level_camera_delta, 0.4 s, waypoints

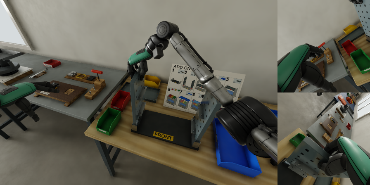R -5 293 460, 3 99 11, -98 1 21, 12, tips 15 32 124, 22 59 125, 4 58 125, -13 57 122, -28 55 109. L -344 319 322, 11 93 36, -29 38 -88, 96, tips 15 12 123, 21 -106 124, 4 -106 125, -13 -107 122, -28 -104 102. Base. Head 0 38. Camera 633, 0 64 77, 100 0 0

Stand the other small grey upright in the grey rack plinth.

R500507500500500500489t502540479i497474486m500489494r501494498l501499500 L500500499 B500500500 E499500
